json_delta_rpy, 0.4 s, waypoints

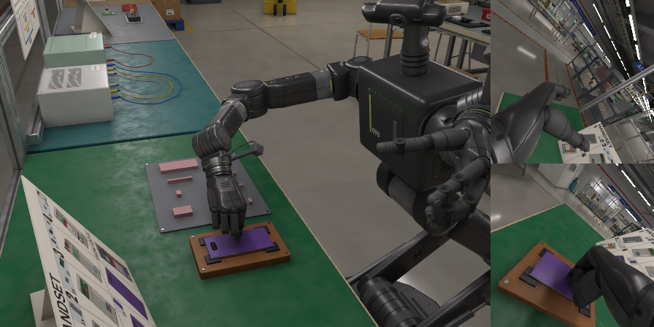R 532 126 36, 1 23 -97, -1 97 23, 0, tips 21 44 80, 18 45 124, 6 43 74, -10 40 66, -23 39 60. L 414 495 381, 99 -6 -15, -4 -99 11, 96, tips 15 12 123, 21 -106 124, 4 -106 125, -13 -107 122, -28 -104 102. Base. Camera 752 903 665, -26 -84 -48, -96 30 0

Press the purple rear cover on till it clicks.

{"right": {"position": {"x": -0.3, "y": -2.8, "z": -2.4}, "rotation": {"roll": -1.2, "pitch": 0.3, "yaw": 0.2}, "thumb": {"thumb_x": 0.4, "thumb_y": 0.6, "thumb_z": -0.1}, "index": {"index_x": -1.0, "index_y": 6.3, "index_z": 1.9}, "middle": {"middle_x": 0.0, "middle_y": -0.2, "middle_z": 0.2}, "ring": {"ring_x": -0.1, "ring_y": 0.0, "ring_z": 0.7}, "little": {"little_x": 0.1, "little_y": 0.0, "little_z": -0.1}}, "left": {"position": {"x": 2.3, "y": 0.8, "z": -0.7}, "rotation": {"roll": 0.0, "pitch": 0.1, "yaw": 0.0}}, "base": {"forward": -0.1, "left": 0.8, "turn_left": 0.0}}
